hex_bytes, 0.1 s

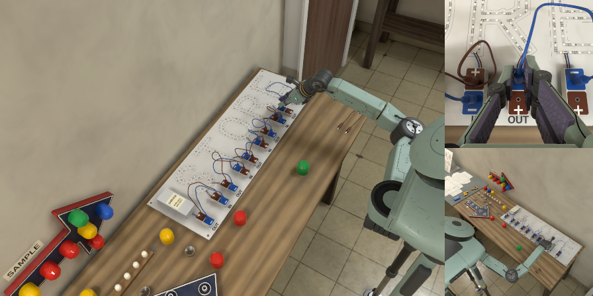R 159 1234 1220, -53 78 35, 55 0 84, 12. Base. Camera 2102, -7 78 62, 100 8 0

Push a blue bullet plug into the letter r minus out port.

80680380C7FF6E07FCEB7800800800
